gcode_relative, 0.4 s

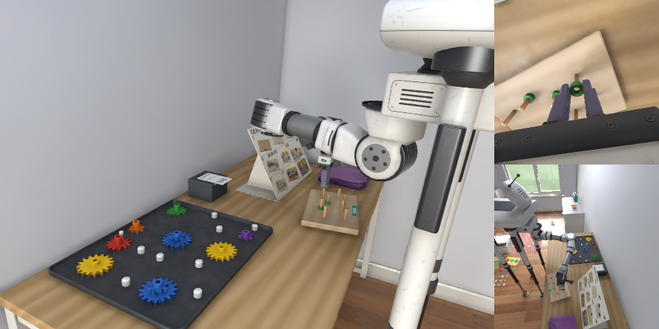R 540 -414 81, 0 0 -100, 13 -99 0, 21. Base. Camera 59 761 553, 56 -77 -32, -80 -60 5

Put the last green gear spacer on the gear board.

G91 G1 X0.6 Y0.0 Z-19.3 A0.0 B0.0 C0.0 S0.0
